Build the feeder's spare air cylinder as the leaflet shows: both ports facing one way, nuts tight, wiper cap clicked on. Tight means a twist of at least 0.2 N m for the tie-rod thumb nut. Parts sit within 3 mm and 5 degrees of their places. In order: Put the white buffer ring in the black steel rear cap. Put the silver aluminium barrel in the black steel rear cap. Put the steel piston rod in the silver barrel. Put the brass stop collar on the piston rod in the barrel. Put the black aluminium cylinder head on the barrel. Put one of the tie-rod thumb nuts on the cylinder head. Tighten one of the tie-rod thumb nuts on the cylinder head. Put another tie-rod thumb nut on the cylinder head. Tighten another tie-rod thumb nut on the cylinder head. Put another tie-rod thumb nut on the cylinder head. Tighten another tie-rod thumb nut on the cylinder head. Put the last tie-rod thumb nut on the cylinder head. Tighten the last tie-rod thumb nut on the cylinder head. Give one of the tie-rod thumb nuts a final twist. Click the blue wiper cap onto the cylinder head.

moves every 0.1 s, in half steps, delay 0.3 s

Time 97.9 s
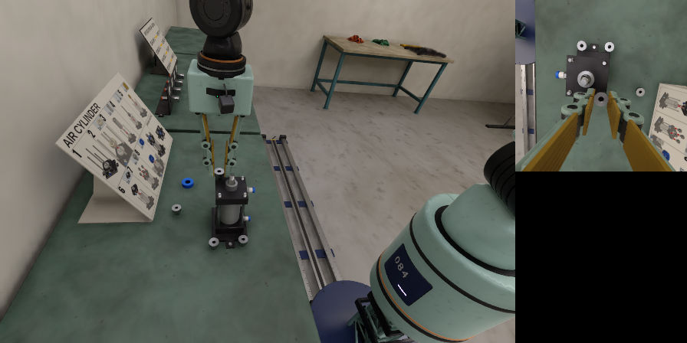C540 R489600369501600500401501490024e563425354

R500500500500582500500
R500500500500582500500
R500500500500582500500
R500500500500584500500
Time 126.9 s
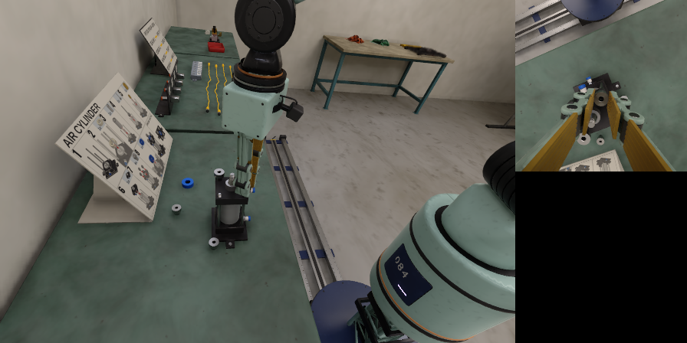C540 R506599356500600501454501411025e574418346

R500500500501580502500
R500500500500580500500
R500500500498580501500
R500500500498580501500
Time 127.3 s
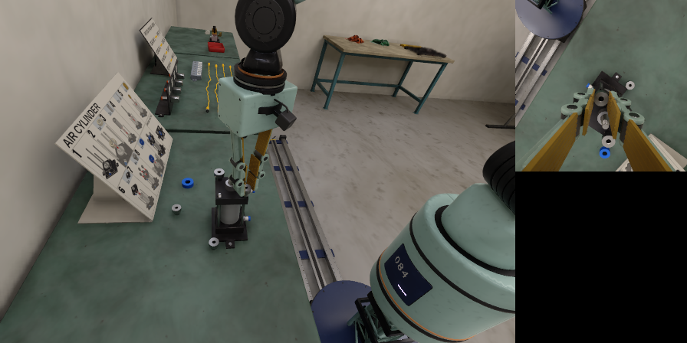C540 R506599356500600501411500454025e574418346

R499500498500580500500
R499500498500580500500
R499500498500580500500
R498500501500580500500
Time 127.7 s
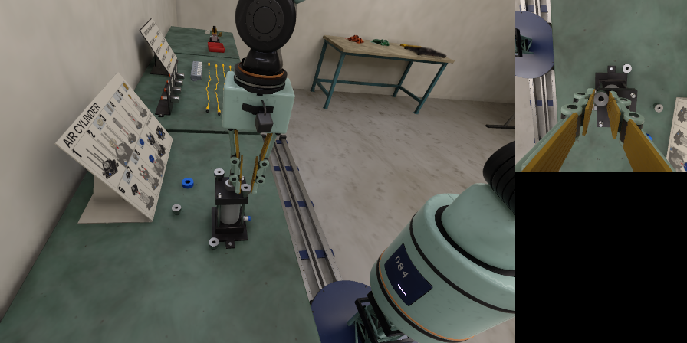C540 R507599356500600500401500512025e574418347

R497500499500582500500
R497500499498580501500
R497500499499580503500
R497500499500580500500
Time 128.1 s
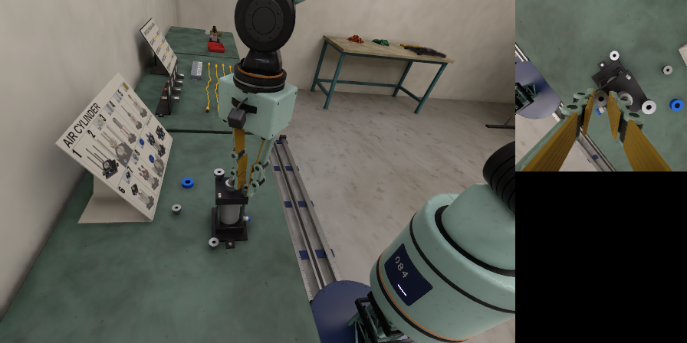C540 R507599356501600500426500567025e573418347

R497500499500580500500
R497500499500580500500
R498500501499582503500
R498500501501582502500
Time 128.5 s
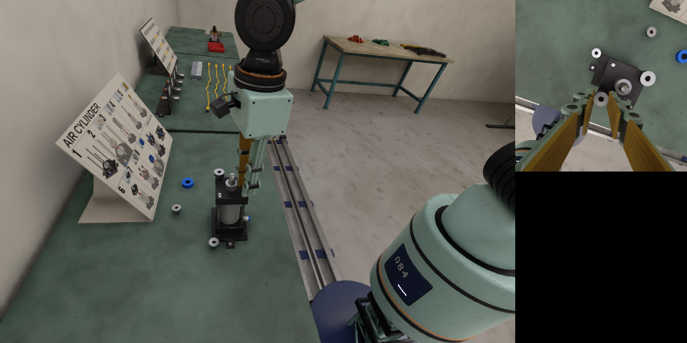C540 R507599356501600500477500597025e573418347

R498500501501580502500
R498500501500580500500
R498500501500580500500
R498500501500580500500
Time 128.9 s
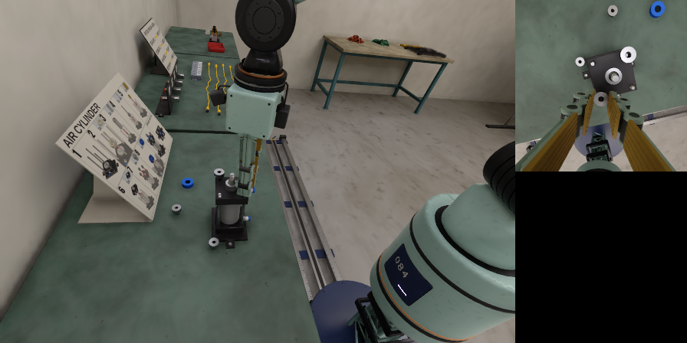C540 R507599356500600500538500593025e574418347

R498500501501580502500
R498500501501580502500
R498500501500580500500
R498500501500580500500
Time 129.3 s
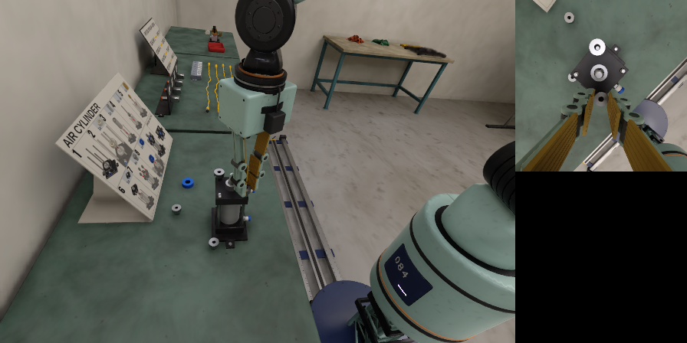C540 R507600356500600500588500548025e574418347

R498500501500580500500
R499500503501580502500
R499500503500582500500
R499500503501582502500
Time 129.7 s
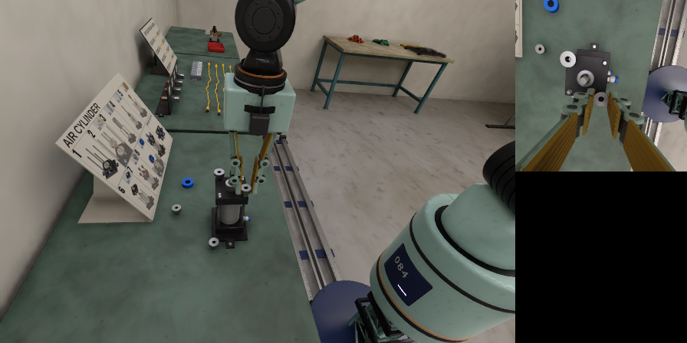C540 R506600356500600500599500489025e574418347

R499500503500580500500
R499500503500580500500
R500500500500576500510
R500500500503550501507
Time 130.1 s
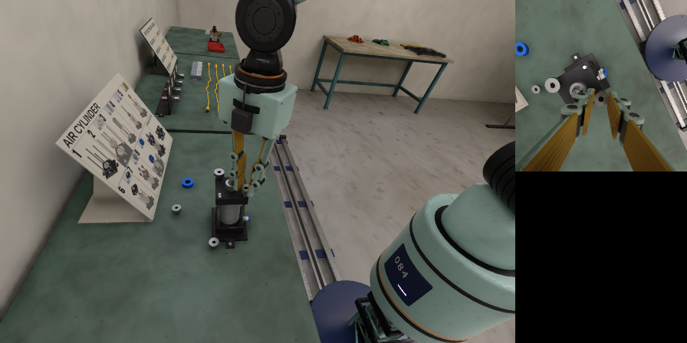C540 R506600356500600499575500434025e574418347

hold
R500498500500502500500
R501498502500496500500
R500500500500468500500
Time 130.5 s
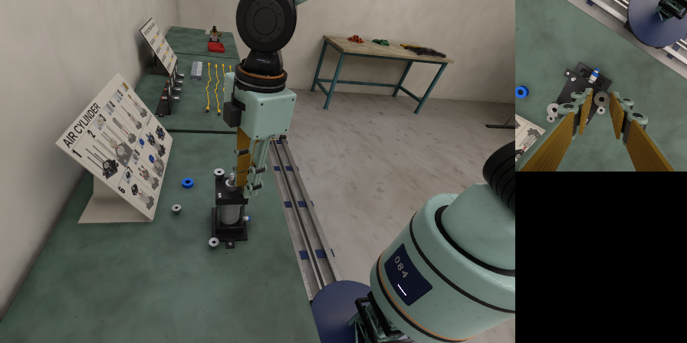C540 R506600356500600500552501414035e574418347

R499502498500436500500
R500500500500422500500
R500500500500420500500
R500500500500420500500
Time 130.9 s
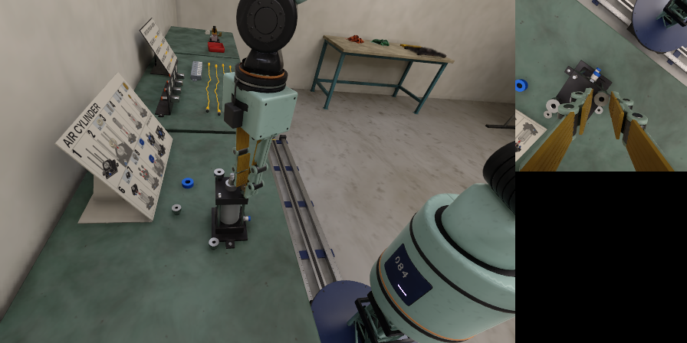C540 R506600356500600500571500429032e574418347

R500500500500420500500
R500500500500420500500
R500500500500420500500
R500500500500420500500
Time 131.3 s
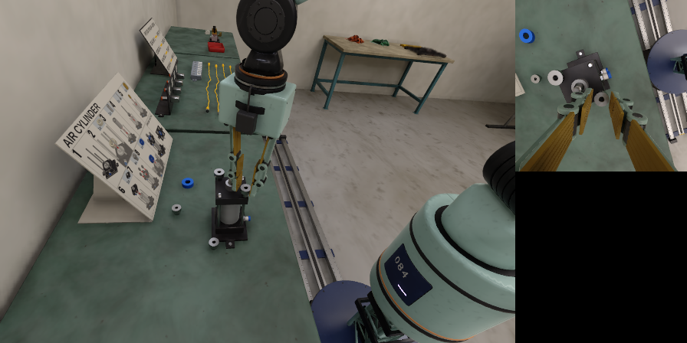C540 R506599356500600500599500490032e574418347

R500500500500420500500
R500500500500420500500
R498500501500420500500
R500500500500418500500
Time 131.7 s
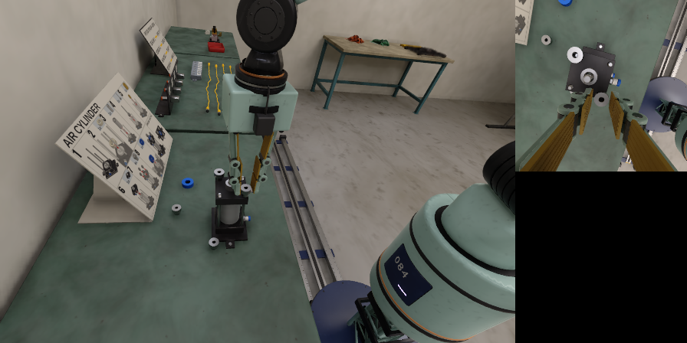C540 R506599356499600500591501542032e574418347

R500500500500418500500
R500500500502420499500
R501500502502420499500
R500500500500420500500
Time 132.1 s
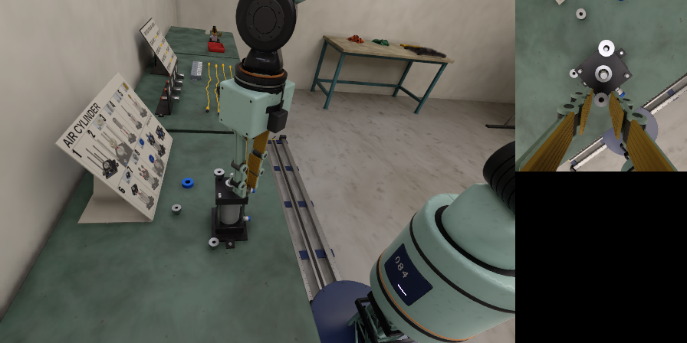C540 R506600356500600499550501587032e574418347

R500500500500420500500
R500500500500420500500
R500500500500420500500
R500500500500420500500
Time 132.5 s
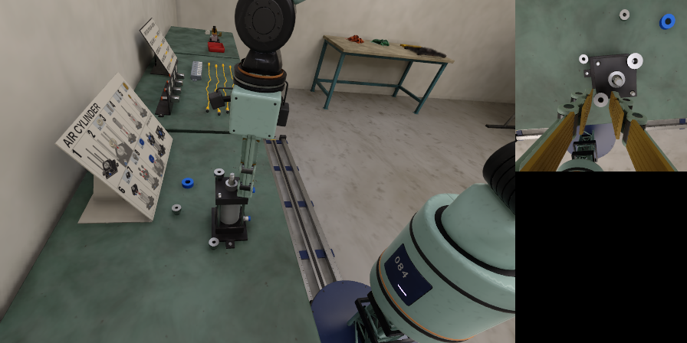C540 R506599356500600500492500600032e574418347

R500500500500420500500
R500500500500420500500
R500500500500420500500
R500500500500420500500
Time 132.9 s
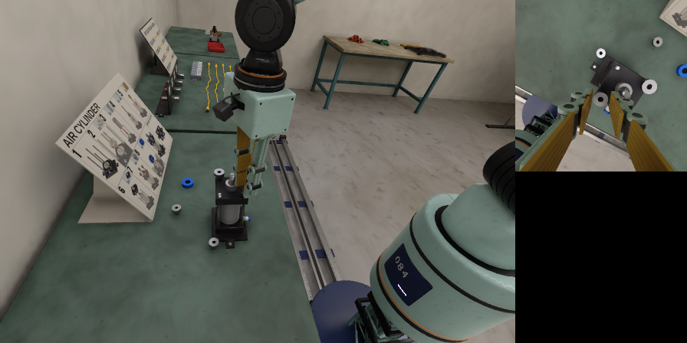C540 R506600356500600500436500577032e573418347

R500500500500420500500
R500500500500420500500
R500500500500420500500
R500500500500420500500
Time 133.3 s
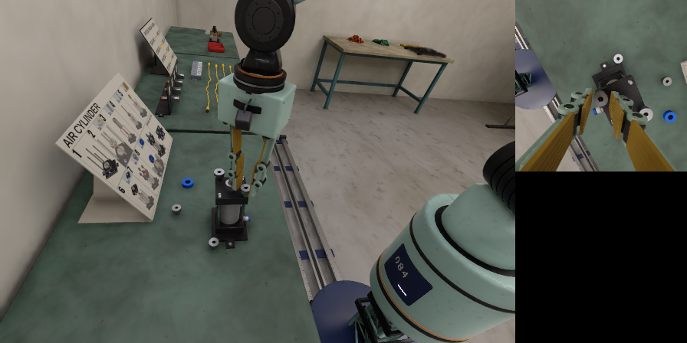C540 R506600356500600500404500526032e573418347

R500500500500420500500
R500500500500420500500
R500500500500420500500
R500500500500420500500
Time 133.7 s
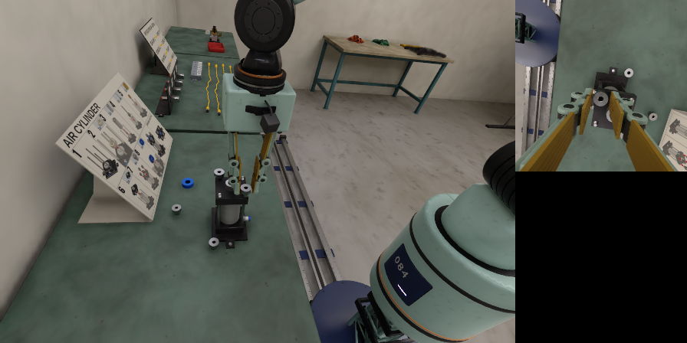C540 R506599356500600500406500466032e573418347

R500500500500420500500
R500500500500422500484
R500500500500448500500
R500500500500480500500
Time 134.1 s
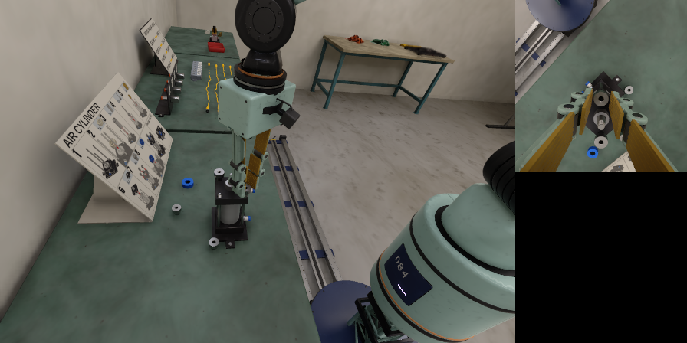C540 R506600356500600500442500418032e573418347

R500500500
hold
hold
R500500500500534500500
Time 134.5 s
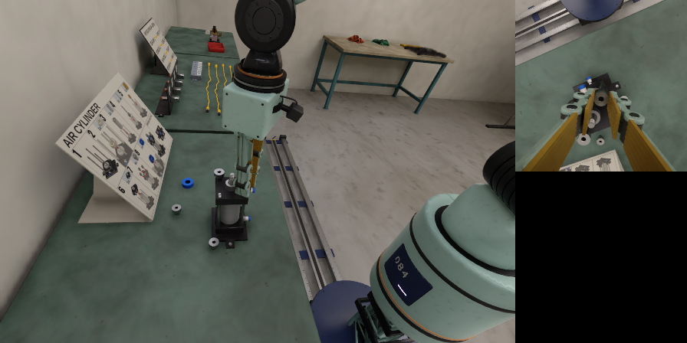C540 R506600356500600500463500407025e574418347

R500500500500568500500
R500500500500580500500
R500500500500580500500
R500500500500580500500
R500500500500580500500
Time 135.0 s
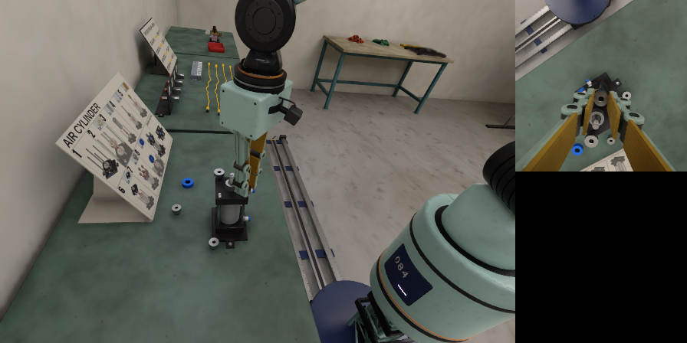C540 R506600356500600500435500424025e573418347

R500500500500580500500
R500500500500580500500
R500500500500580500500
R499500498500580500500
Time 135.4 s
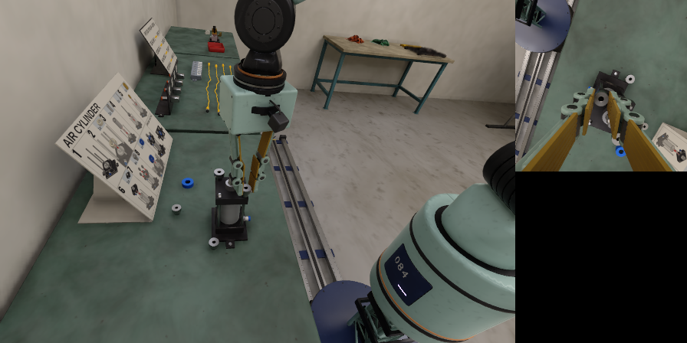C540 R506600356500600500403500475025e573418347

R499500498500580500500
R499500498500580500500
R498500501500582500500
R498500501500582500500
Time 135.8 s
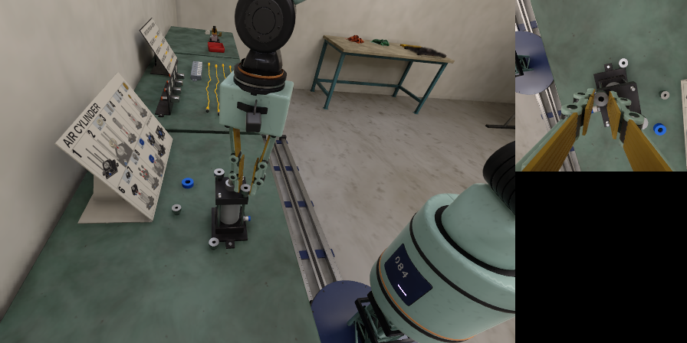C540 R507600356501600500406500534025e573418347

R497500499500580500500
R497500499500580500500
R497500499500580500500
R498500501501580502500
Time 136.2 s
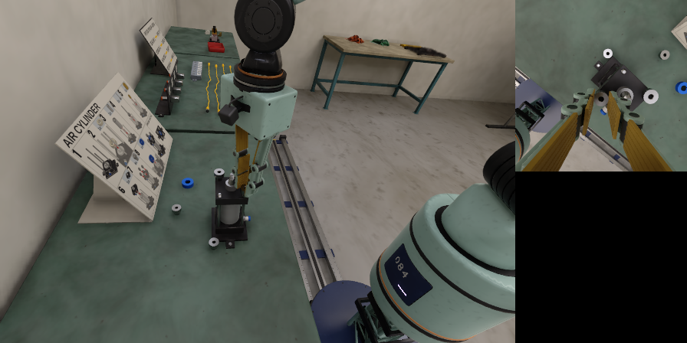C540 R507600356501600500443500582025e573418347

R498500501501580502500
R498500501500580500500
R498500501500580500500
R498500501501580502500
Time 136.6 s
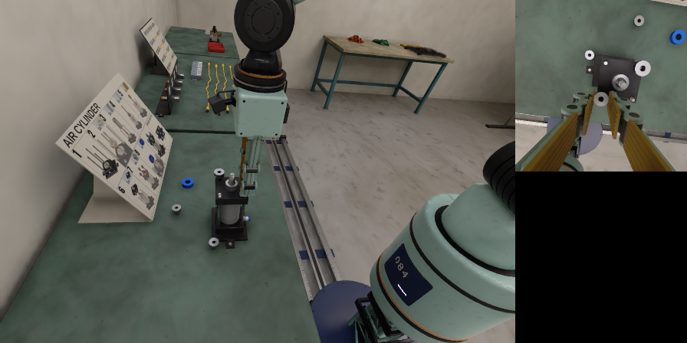C540 R507600356500600500500500600025e573418347

R498500501501580502500
R498500501500580500500
R498500501500580500500
R498500501500582500500
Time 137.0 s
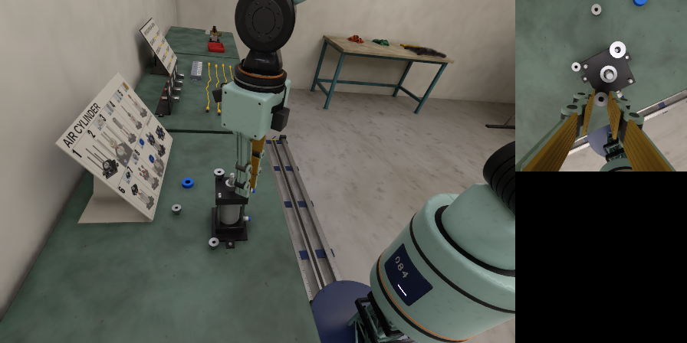C540 R507600356500600500558500582025e574418347

R498500501500582500500
R498500501500580500500
R498500501500580500500
R499500503500580500500
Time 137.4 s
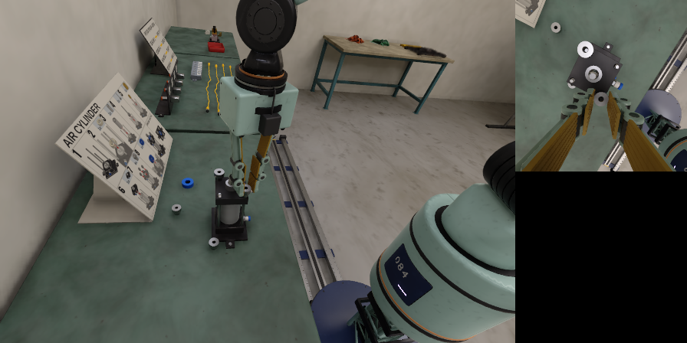C540 R507600356500600500594500534025e574418347

R499500503500580500500
R498500501500580500500
R498500501500580500500
R498500501500580500500
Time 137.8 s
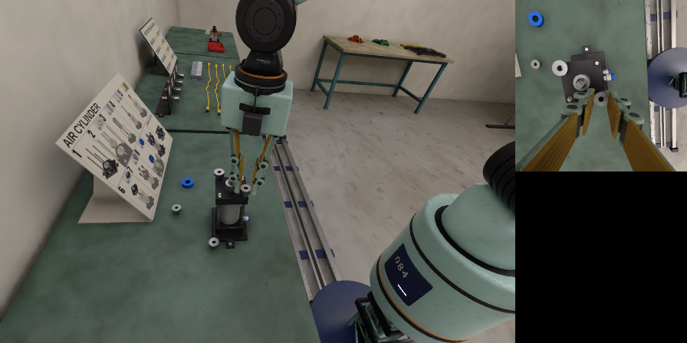C540 R506600356500600500597500474025e574418347

R499500503500576500510
R501500502500550500507
hold
R500500500500502500500
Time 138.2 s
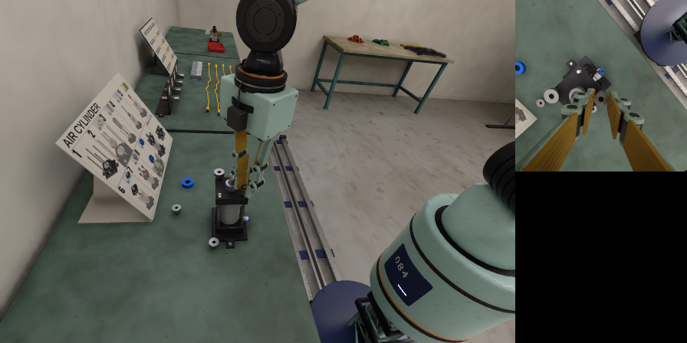C540 R506600356500600500564500424025e574418347

R500500500500496500500
R500500500500468500500
R500500500500438500500
R500500500500422500500
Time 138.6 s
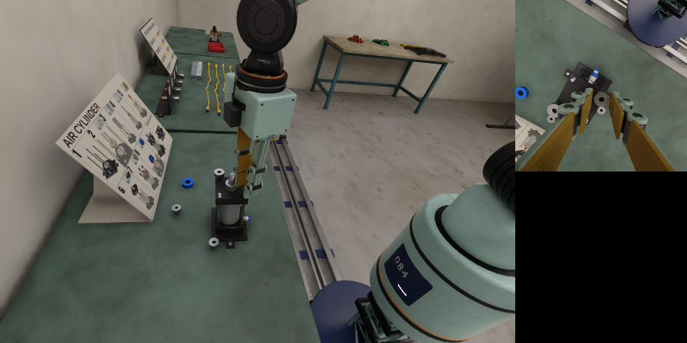C540 R506600356500600500552500415032e574418347

R500500500500418500500
R500500500500418500500
R500500500500420500500
R500500500500420500500
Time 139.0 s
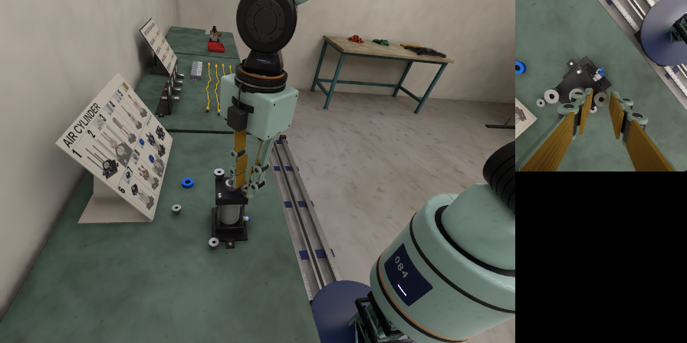C540 R506600356500600500585500447032e574418347

R500500500500420500500
R500500500500420500500
R500500500500420500500
R500500500500420500500
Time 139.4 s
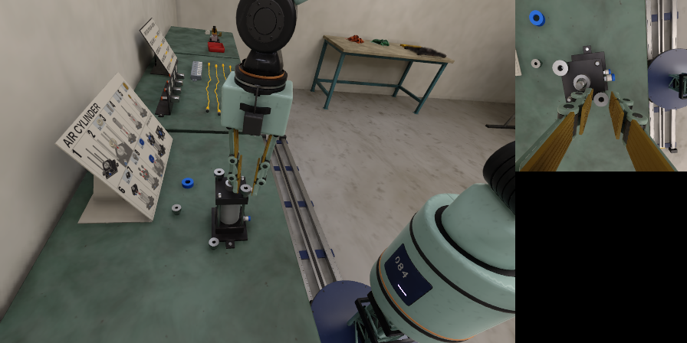C540 R506600356500600499600500505032e574418347

R500500500500420500500
R500500500500420500500
R500500500500420500500
R500500500500420500500
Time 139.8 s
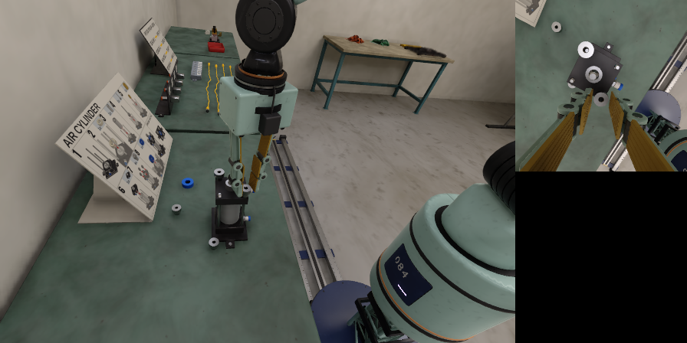C540 R506600356500600499579500561032e573418347

R500500500500420500500
R500500500500420500500
R500500500500420500500
R500500500500420500500
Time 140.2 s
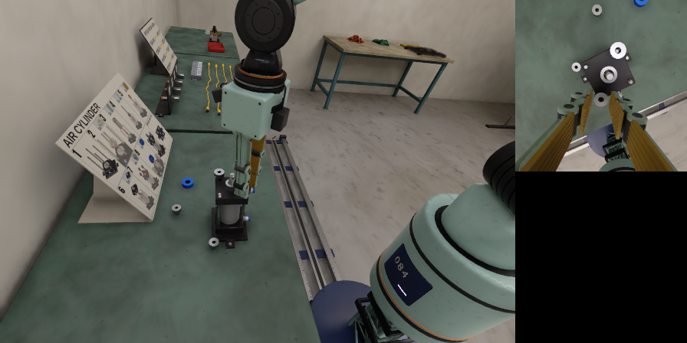C540 R506600356500600499522500598032e573418347

R500500500500420500500
R500500500500420500500
R500500500500420500500
R500500500500420500500
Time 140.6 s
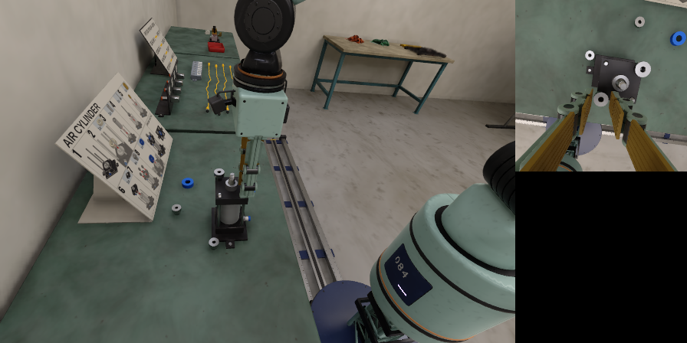C540 R506600356501600500469500595032e573419347

R500500500500420500500
R500500500500420500500
R500500500500420500500
R500500500500420500500
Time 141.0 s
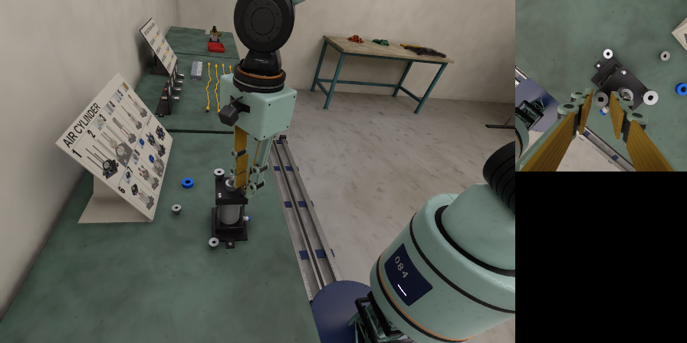C540 R506600356501600500420501560032e573419347

R500500500500420500500
R500500500500420500500
R500500500500420500500
R500500500500420500500
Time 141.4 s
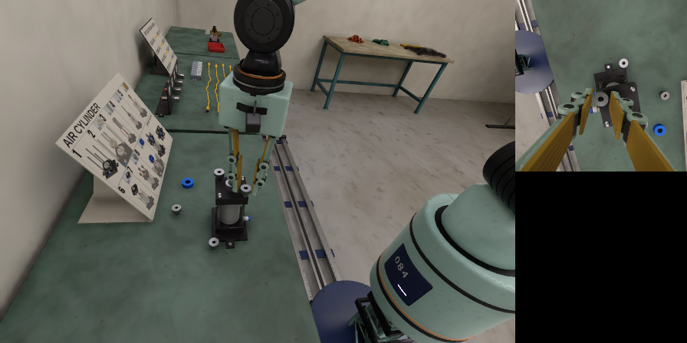C540 R506600356501600500400501496032e573419347

R500500500500420500500
R500500500500420500500
R500500500498420501500
R500500500498422501484
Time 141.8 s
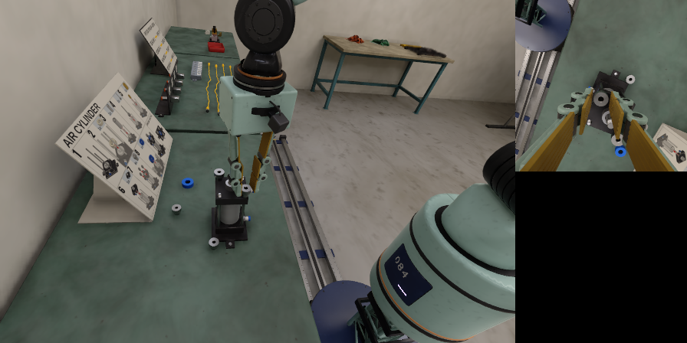C540 R506600356500600501416501446032e573418346

R500500500500446500500
R500500500
hold
hold
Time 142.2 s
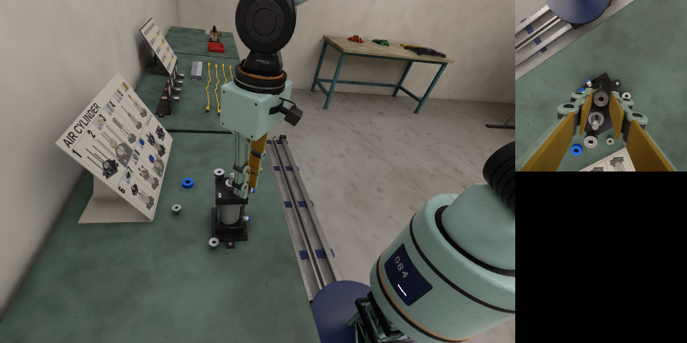C540 R506600356500600500462500408026e573418347

hold
hold
hold
R498500501500534500500
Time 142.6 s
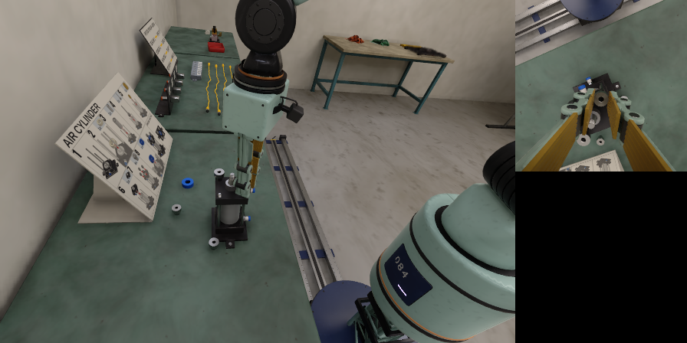C540 R506600356500600500463500407025e573418347

R498500501500568500500
R498500501500580500500
R500500500501580502500
R500500500501580502500
R498500501500580500500
